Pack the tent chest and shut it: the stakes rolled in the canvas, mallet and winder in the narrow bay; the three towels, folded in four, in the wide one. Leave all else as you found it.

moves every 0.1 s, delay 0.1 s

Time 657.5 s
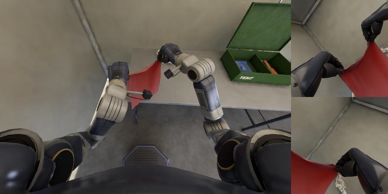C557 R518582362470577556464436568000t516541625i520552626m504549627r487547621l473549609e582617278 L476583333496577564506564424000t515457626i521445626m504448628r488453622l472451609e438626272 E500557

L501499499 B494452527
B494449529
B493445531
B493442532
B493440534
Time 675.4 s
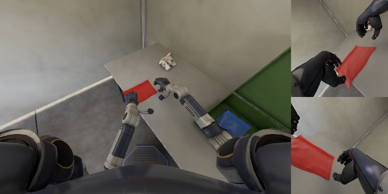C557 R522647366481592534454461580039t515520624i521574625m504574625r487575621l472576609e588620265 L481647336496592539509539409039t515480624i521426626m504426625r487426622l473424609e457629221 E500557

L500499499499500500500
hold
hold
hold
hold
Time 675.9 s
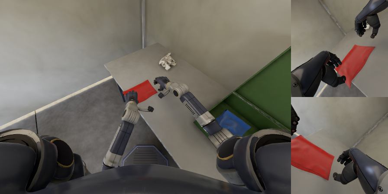C557 R522647366481593533454462580039t515520624i521574625m504574625r487575621l472576609e587620265 L481646336496593537509537408039t515480624i521426626m504426625r487426622l473424609e457630222 E500557

R497497494501501501500t500499500i500501500m500501500r500501500l500501500 L500496501502503500500t500501500i500499500m500499500r500499500l500499500
R495493489503501502500t500498500i500502500m500502500r500502500l500502500 L501493502504507500500t500502500i500498500m500498500r500498500l500498500
R493490484504502502500 L501490503505510500500
R492488481505503502500t500498500i500502500m500502500r500502500l500502500 L500488505505511500500t500502500i500498500m500498500r500498500l500498500
R490487479505503503500 L501487507506512499500
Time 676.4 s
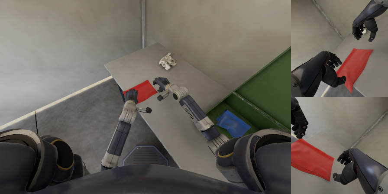C557 R519644361480591537457458580042t515518624i521576625m504576625r487576621l472578609e584623260 L481643338500591542499542409042t515482624i521424626m504424625r487424622l473422609e456629221 E500557

R490486479506503503500t500498500i500502500m500502500r500502500l500502500 L501486507507514499500t500502500i500498500m500498500r500498500l500498500
R490486478506503503500 L501485507507514499500
R490485479506503503500t500498500i500502500m500502500r500502500l500502500 L501485507507514498500t500502500i500498500m500498500r500498500l500498500
R491486481506503502500 L501487507506513498500
R492488482505502502500t500498500 L501488506506511498500t501502500r500498500
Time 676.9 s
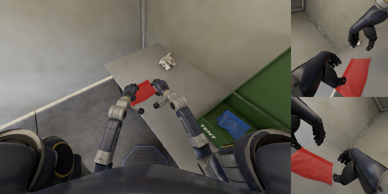C557 R514636351477584549465446576047t515516624i521578625m504578625r487579621l472581609e570630242 L483636343514585551478553418047t514484624i521422626m504422625r487422622l472419610e452630224 E500557

R493490485504502502500i500501500r500501500l500501500 L501491505505509498500i500499500m500499500l500499500
R495493488502501502500 L501493503503507499500
R497496493501501501500 L500495501502504499500
hold
R499500498 L500500499
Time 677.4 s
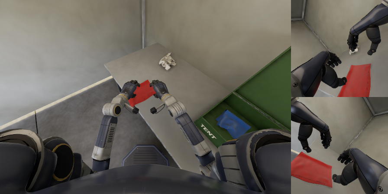C557 R512632346477581554468441574049t515514624i521579625m504579625r487580621l472582609e572630236 L483631346523581555469559426050t515486624i521421626m504421625r487420622l472418610e450631227 E500557

hold
hold
hold
B500504497
B499510491
B498517485
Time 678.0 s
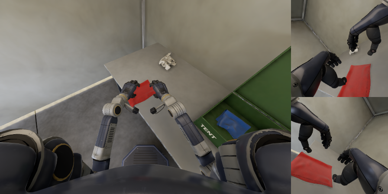C557 R511632346477581554468441574049t515514624i521579625m504579625r487580621l472582609e571630235 L483632345523581554469559425050t515486624i521421626m504421625r487420622l472418610e448631227 E500557

B497524480
L497499498500500500500 B497531474
R498499499 B497537468
B497543462
L499500500 B496549458
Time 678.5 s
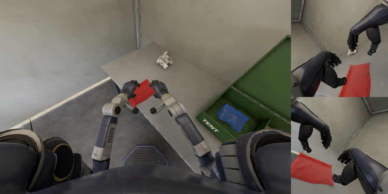C557 R511632346477581554468441574049t515514624i521579625m504579625r487580621l472582609e569630235 L483631345522581554469559425050t515486624i521421626m504421625r487420622l472418610e447631228 E500557

B496554454
B496558450
B496562446
B496565443
B496568441
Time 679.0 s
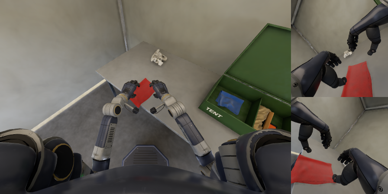C557 R511632346477581554468441574049t515514624i521579625m504579625r487580621l472582609e572630236 L483632346522581554469559425050t515486624i521421626m504421625r487420622l472418610e449631227 E500557

B496570440
B496571439
B496571438
B496571438
B496571439
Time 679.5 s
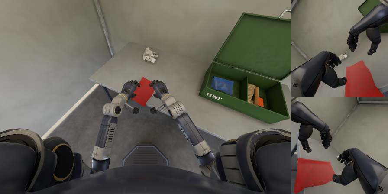C557 R512632346477581554468441574049t515514624i521579625m504579625r487580621l472582609e572630236 L483632346522581554469559425050t515486624i521421626m504421625r487420622l472418610e450631228 E500557

B496569440
B496566442
B496563445
B496560449
B496556452
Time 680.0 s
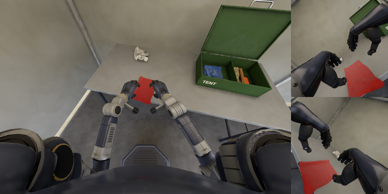C557 R512632346477581554468441574049t515514624i521579625m504579625r487580621l472582609e572630236 L483632346523581554469559425050t515486624i521421626m504421625r487420622l472418610e450631227 E500557

B496551456
B496545461
B497539466
B497533471
B498526477
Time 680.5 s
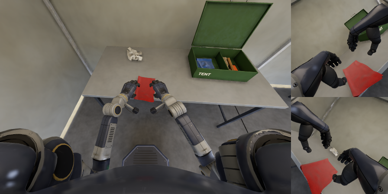C557 R512632346477581554468441574049t515514624i521579625m504579625r487580621l472582609e571630235 L484632346523581554469559425050t515486624i521421626m504421625r487420622l472418610e449631228 E500557

B498520483
B499513489
B499506495
hold
hold
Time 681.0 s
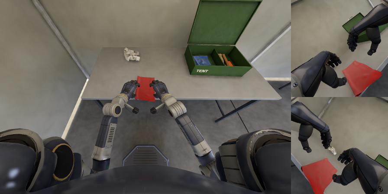C557 R512632346477581554468441574049t515514624i521579625m504579625r487580621l472582609e573630236 L484632346523581554469559425050t515486624i521421626m504421625r487420622l472418610e450631227 E500557

hold
hold
hold
R499501499 L499501499
R500505499e500506500 L500505499e500506500
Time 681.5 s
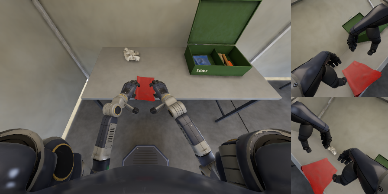C557 R512632346477581554468441574049t515514624i521579625m504579625r487580621l472582609e572630236 L483632345523581554469559425050t515486624i521421626m504421625r487420622l472418610e450631227 E500557

R501513499e499514500 L501513499e500514501
R500520499e500520500 L500520499e500520500
R499525499e502521500 L499525499e500521499
R499525499e502521499 L500526499e500521498
R500522499e500521500 L500522499e500521500
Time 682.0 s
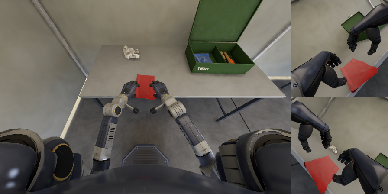C557 R512633346477581554468441574049t515514624i521579625m504579625r487580621l472582609e573630236 L483633345522581554469559425050t515486624i521421626m504421625r487420622l472418610e450631227 E500557

R500520499e500521500 L500519499e500521501
R500520499e500521500 L500519499e500521501
R500519499e500521500 L500519499e500521501
R500520499e500521500 L499520499e500521501
R500518498e499521500 L499518499e499521501
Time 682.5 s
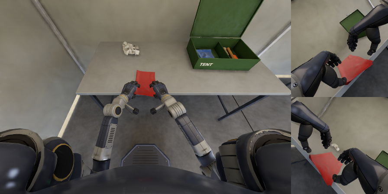C557 R512633346477581554468441574049t515514624i521579625m504579625r487580621l472582609e573631236 L483633345523581554469559425050t515486624i521421626m504421625r487420622l472418610e450632226 E500557

R500513498e497521501 L500513499e499521503
R499505499 L500505499
hold
hold
hold
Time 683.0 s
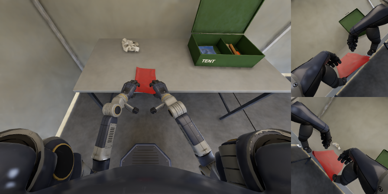C557 R511631346477581554468441574049t515514624i521579625m504579625r487580621l472582609e572630236 L483631345523581554469559425050t515486624i521421626m504421625r487420622l472418610e450631227 E500557

hold
R499507500502500501500t500499500i500501500m500502500r500501500l500501500 L500507501501500499500t500501500i500499500m500499500r500499500l500499500
R497514501503500501500t500497500i500503500m500503500r500503500l500503500e509497499 L500513503503500499500t500502500i500498500
R495518502504500502500e508498499 L501516504505501498500m500499500r500499500l500499500
R495519502505500502500t500496500i500504500m500503500r500504500l500503500e503499497 L501517505505501498500m500498500r500498500l500499500
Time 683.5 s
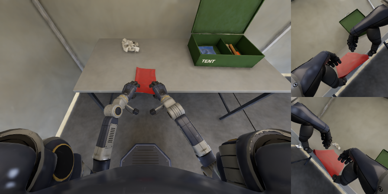C557 R511636346476579556469439573053t515513624i521581625m504581625r487581621l472584609e574629236 L484635347524579557469561427052t515487624i521420626m504420625r487419622l472417610e450631226 E500557

R497519503506500502500i500502500e497501495 L501517506505500498500
R497518505505500502500t500497500i500503500m500503500r500503500l501503500e493502496 L500515507505500498500t500501500i500499500l500498500
R498516507505500502500m500503500l501502500e490503498 L499513507505500498500
R499514508505500502500t500497500i500503500m500503500r500502500e487503498 L499511508505500498500
R500511509504500502500l500501500 L499509508504500498500
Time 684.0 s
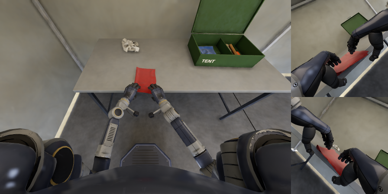C557 R509645350473572564472431566061t515509624i521585625m504585625r487585621l473588609e572629234 L484643351527572563472569433054t515488624i521418626m504418625r487418622l472415610e449631226 E500557

R500507510503500501500 L499505508503500498500
R501503511502500501500 L500502508502500499500
R501500511t501501500i500499500m500499500l500499500 L500500508502500500500l500501500
R500499511501500500500 L500499507
R500499510t500502500r500499500 L500499507
